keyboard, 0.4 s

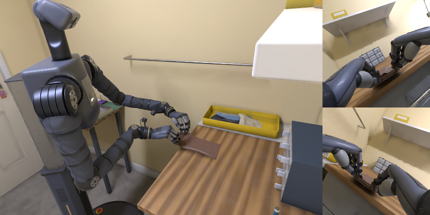R 36 587 819, 71 70 3, 70 -69 -19, 0, tips 14 41 125, 21 52 126, 5 51 126, -13 47 121, -27 49 109. L 77 587 888, 32 70 -63, -50 69 52, 0, tips 14 -42 125, 23 -53 126, 3 -51 126, -13 -47 122, -27 -49 109. Base. Camera 768, -4 44 90, 100 8 0

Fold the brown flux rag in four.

R> a6 r21 w4 j1 L> a7 r21 w4 i1 j1
